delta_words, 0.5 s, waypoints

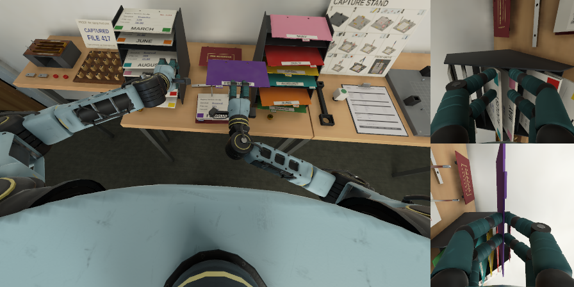R 77 396 382, 5 -1 100, 0 -100 -1, 0, tips 19 -5 129, 19 7 131, -19 7 131, -19 -5 129. L -164 431 483, 5 48 87, -3 88 -48, 16, tips 19 16 131, 19 -16 131, -19 -16 131, -19 16 131. Base. Head 4 67. Camera 615, 0 92 39, 100 0 0

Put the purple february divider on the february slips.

R left 58 down 92 away 4 ccw 1t500513494i500475484m500474484r500521489 L left 109 up 75 away 86 tipnear 3 cw 1i500500500m500500500r500500500
